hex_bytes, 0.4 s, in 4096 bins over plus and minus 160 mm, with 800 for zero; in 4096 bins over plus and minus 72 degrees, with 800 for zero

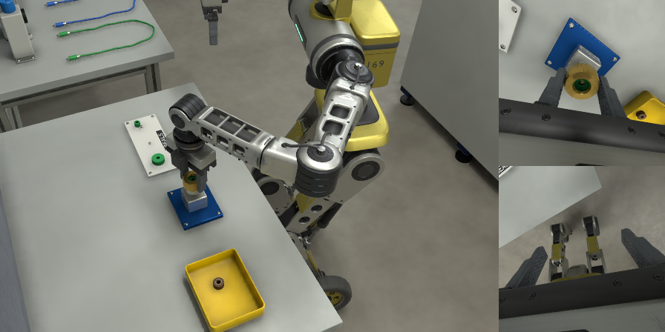R -82 821 1256, 0 100 0, -17 0 99, 110. L -107 959 840, 0 100 0, 73 0 -68, 46. Base. Camera 1054, 2 73 68, 100 -2 0

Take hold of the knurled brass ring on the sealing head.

8008008008008008000007FF7FC8047FF804D47ADF800800800
